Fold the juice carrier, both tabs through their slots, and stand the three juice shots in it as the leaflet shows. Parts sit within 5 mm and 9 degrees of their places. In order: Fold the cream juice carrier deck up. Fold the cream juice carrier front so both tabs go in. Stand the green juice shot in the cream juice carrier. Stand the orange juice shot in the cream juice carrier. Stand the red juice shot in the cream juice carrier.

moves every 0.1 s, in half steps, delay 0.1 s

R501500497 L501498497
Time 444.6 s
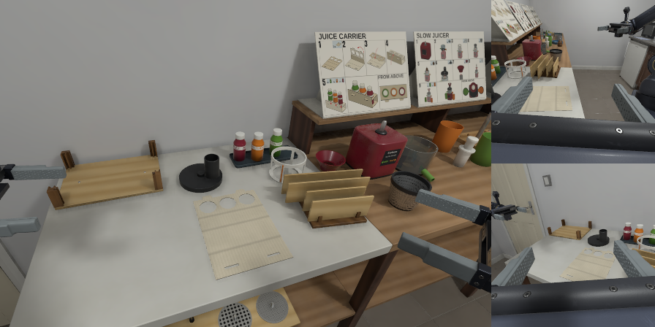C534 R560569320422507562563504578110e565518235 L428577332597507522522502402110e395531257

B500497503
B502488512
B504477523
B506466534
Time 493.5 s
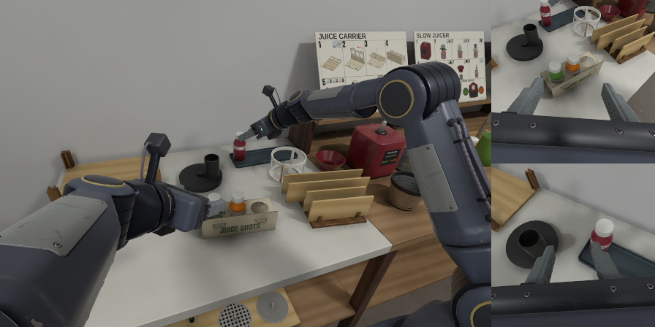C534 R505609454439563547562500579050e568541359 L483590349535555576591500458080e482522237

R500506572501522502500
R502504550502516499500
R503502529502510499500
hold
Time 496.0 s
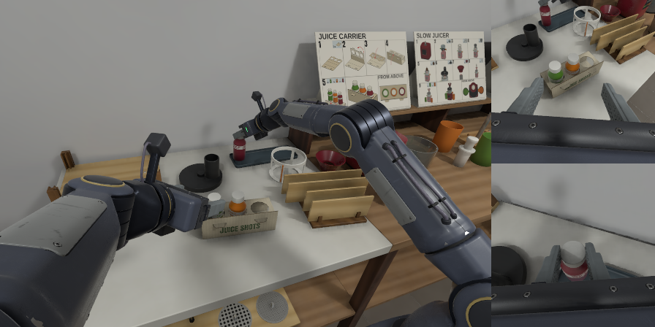C534 R500617471445563555570500571033e559558367 L483590349535555576591500458080e482522237

R502396496500488500500
R503388485500484500500
R507396468500482500500e516468484
R512424437501482502500
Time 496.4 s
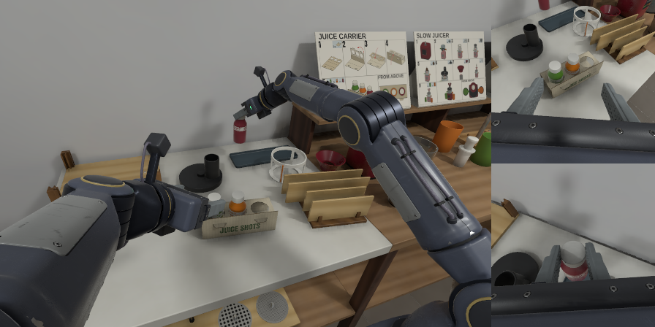C534 R500598469440563549564500577033e562554366 L483590349535555576591500458080e482522237

R516452409501482502500
R520476391500480500500
R522492383499480498500
R521502386500480500500
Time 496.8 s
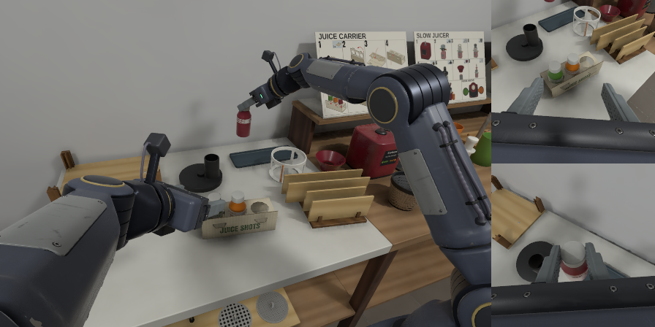C534 R503586452433562541553500585033e569537355 L483590349535555576591500457080e482522237

R522502383500480500500
R524500386499482498500
R521500386499482498500
R523500385500480500500
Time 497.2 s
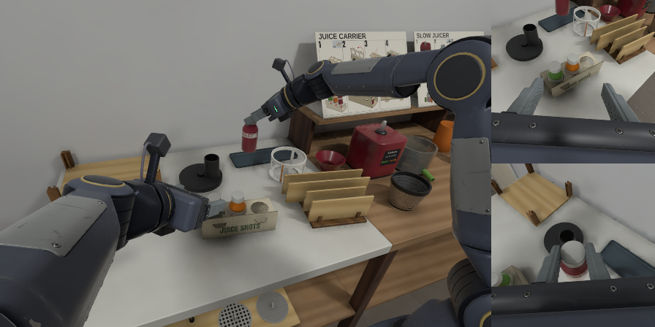C534 R507586428429562532541500591033e582525342 L483590349536555576591500457080e482522237

R523502385500480500500
R522508387500480500500
R521518393499478498500
R518544415499478498500
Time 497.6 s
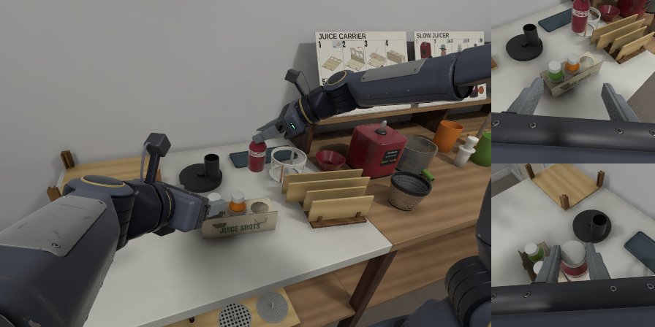C534 R512587403425562522527500596033e597519331 L483590349535555576591500457080e482522237

R512566437500478500500
R508566465498482501500
R504548486500488500500
R501526495500494500500
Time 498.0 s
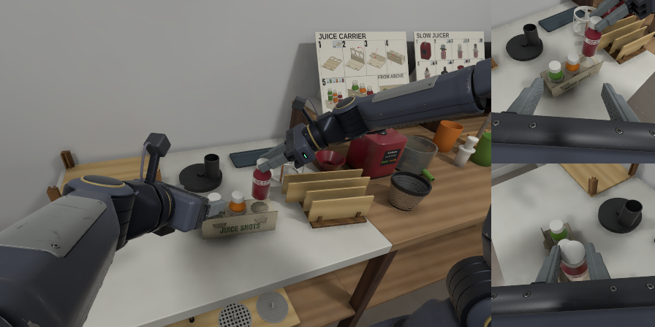C534 R514599390422562510512500599033e600519332 L483590349535555576591500458080e481522237

R502508496500498500500
hold
hold
R501516502
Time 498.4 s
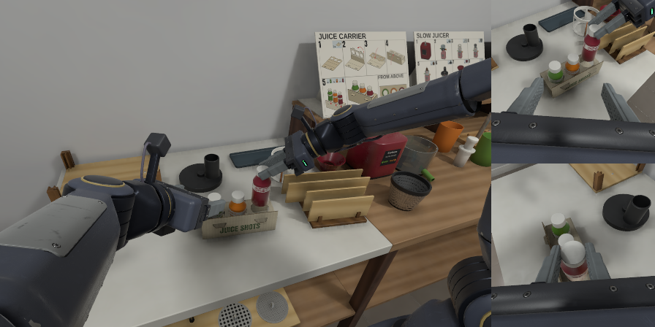C534 R514602389422562507510500600033e599520334 L483590349535555576591500458080e482522237

R502534503502500499500e476506514
R503542501
R501542497
R502548499
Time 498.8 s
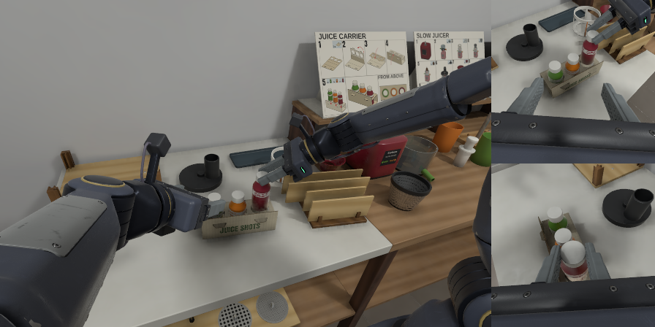C534 R514609390423563508509500600033e595521337 L483590349535555576591500458080e482522237

R502552499
R503544498
R503532498
R502516499
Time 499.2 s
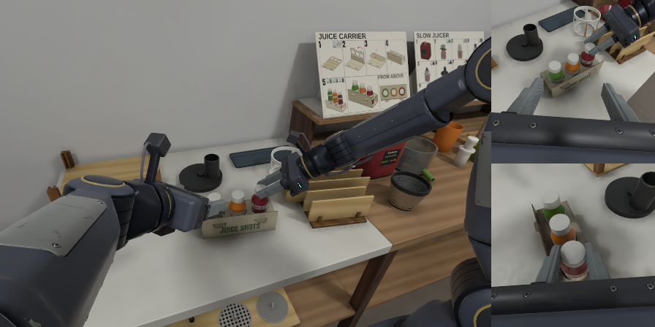C534 R514619390423563508510500600033e591524343 L483590349535555576591500458080e482522237

hold
R501500497
hold
R501502497500500500517
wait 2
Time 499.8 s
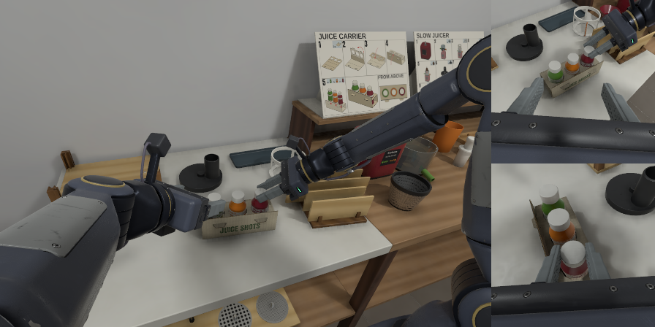C534 R515621390422563508510499600033e591525345 L483590349535555576591500458080e482522237

hold
hold
R502498499
R504494500
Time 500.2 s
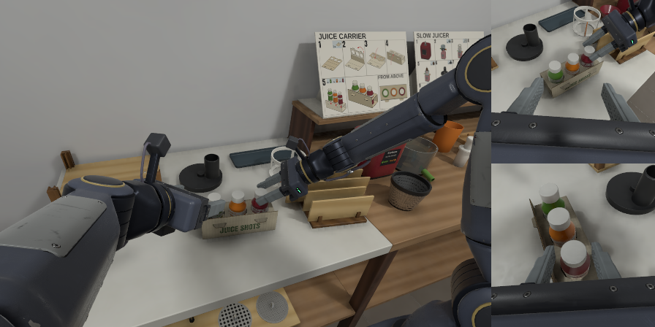C534 R514622389423563508510500600050e590525345 L483590349535555576591500458080e481522237

R513478499
R526460497
R538442494
R547430493
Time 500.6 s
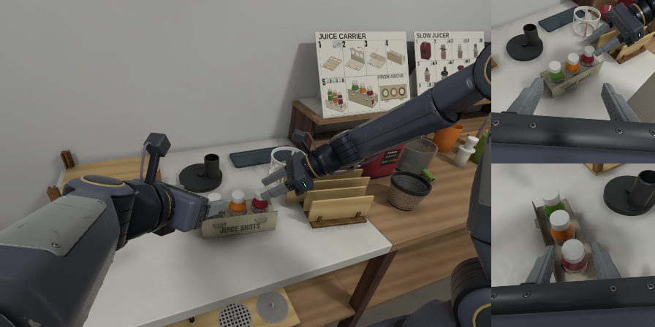C534 R518616389423563508510499600050e594523342 L483590349535555576591500458080e482522237

R552422493
R552422493
R548428495
R542436496
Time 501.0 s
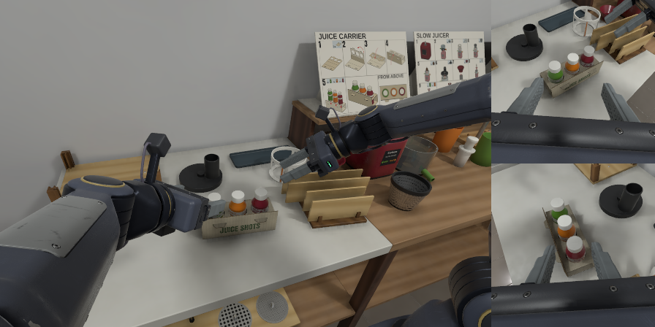C534 R529600388422563508510499600050e608519330 L483590349535555576591500458080e481522237

R532450495
R521464497
R511480498
hold
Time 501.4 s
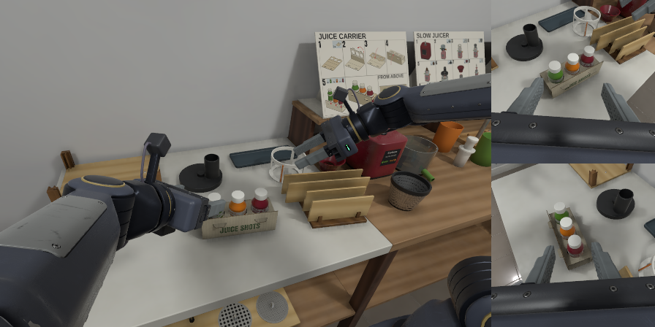C534 R535590388422563508510499600050e617519324 L483590349535555576591500458080e481522237

hold
hold
hold
hold
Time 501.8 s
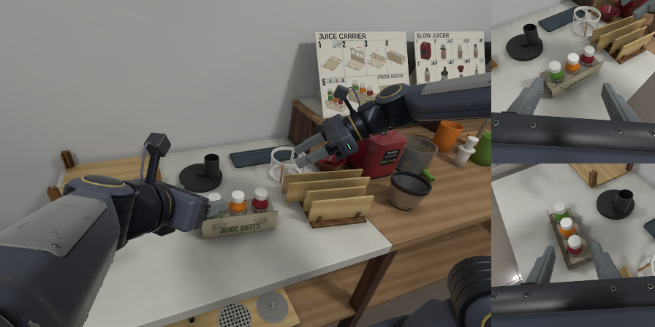C534 R535590388422563508510500600050e618519323 L483590349535555576591500458080e481522237

hold
hold
hold
hold
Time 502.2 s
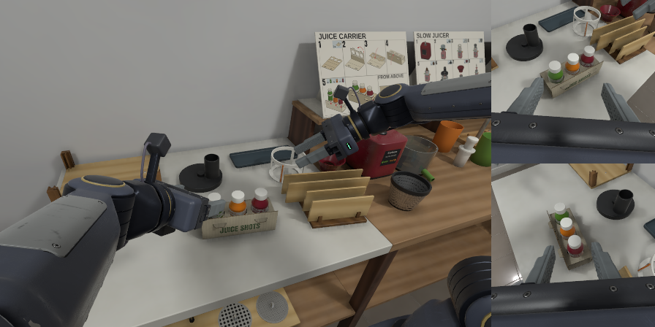C534 R535590388422563508510500600050e618519323 L483590349535555576591500458080e481522237

done
